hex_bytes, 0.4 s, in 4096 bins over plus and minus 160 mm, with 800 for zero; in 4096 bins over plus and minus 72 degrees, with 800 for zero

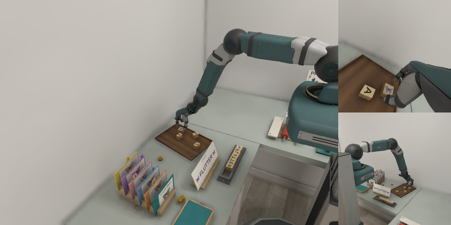R 22 799 1091, -9 99 -7, -63 0 78, 25, tips 16 19 124, 16 75 125, 6 44 74. Camera 847, -3 54 84, 100 6 0

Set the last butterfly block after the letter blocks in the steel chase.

7E67FC8C17FE80E814BE9800800800800800800800800800
